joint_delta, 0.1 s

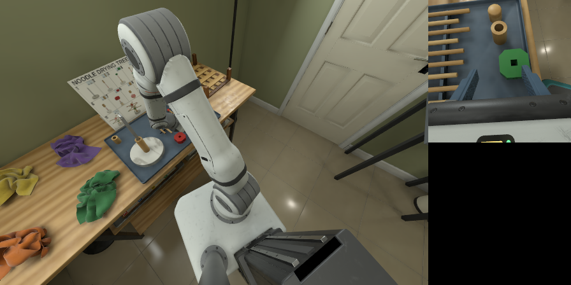R joints -18 30 126 -68 46 -34, 511 -10 61, 24 -62 -75, -94 -35 0, 71. Torso joints 505. Base. Camera -15 117 673, 48 -26 -84, -47 -88 0

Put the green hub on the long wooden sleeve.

R511520442614572495500 B500500500
